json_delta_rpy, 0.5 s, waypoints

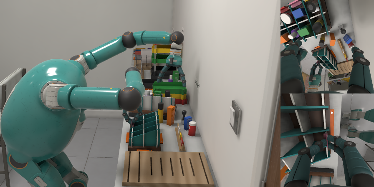R 394 -48 67, 0 0 -100, -100 1 0, 0, tips 0 -8 145, 12 6 146, -12 7 146. L 599 166 202, -8 -16 -98, 86 -51 1, 126, tips 0 75 145, 12 -74 147, -12 -74 146. Base. Camera 437 -1618 754, 0 94 -33, 100 1 2

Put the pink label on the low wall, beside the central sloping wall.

{"right": {"position": {"x": 0.1, "y": 0.2, "z": -11.7}, "rotation": {"roll": -0.1, "pitch": 0.3, "yaw": 0.8}, "thumb": {"thumb_x": 0.0, "thumb_y": 21.9, "thumb_z": -12.2}, "index": {"index_x": 0.0, "index_y": -17.9, "index_z": -9.4}, "middle": {"middle_x": 0.0, "middle_y": -16.8, "middle_z": -8.5}}, "left": {"position": {"x": 0.0, "y": -0.3, "z": -0.4}, "thumb": {"thumb_x": 0.0, "thumb_y": -0.1, "thumb_z": -0.4}, "index": {"index_x": 0.0, "index_y": -0.4, "index_z": -0.1}, "middle": {"middle_x": 0.0, "middle_y": 0.1, "middle_z": 0.1}}, "base": {"forward": -0.1, "left": 0.0, "turn_left": 0.0}}
